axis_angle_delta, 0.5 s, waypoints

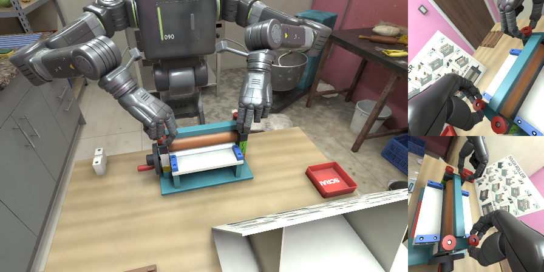R 514 -127 1059, 0 0 -100, 54 84 0, 17, tips 15 32 124, 24 65 125, 6 63 124, -10 41 58, -21 41 52. L 516 98 1059, 0 0 -100, -89 45 0, 17, tips 14 -32 124, 24 -64 125, 6 -63 124, -10 -40 59, -21 -40 53. Base. Camera 966 -115 1429, -75 17 -64, 23 97 -1

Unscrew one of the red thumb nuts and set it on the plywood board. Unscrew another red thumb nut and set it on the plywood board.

right position: 0.0 0.0 0.0; rotation: 0.00 -0.01 1.00 23.2; gripper: 1.8; thumb: 0.0 -0.1 0.0; index: 0.0 0.1 0.0; middle: 0.0 0.1 0.0; ring: 0.0 0.0 0.0; little: 0.0 0.0 0.0
left position: 0.1 0.0 0.0; rotation: 0.01 0.01 1.00 23.1; gripper: 1.8; thumb: 0.0 0.1 0.0; index: 0.0 -0.1 0.0; middle: 0.0 -0.1 0.0; ring: 0.0 0.0 0.0; little: 0.0 0.0 -0.1
base: 0.0 0.0 0.0
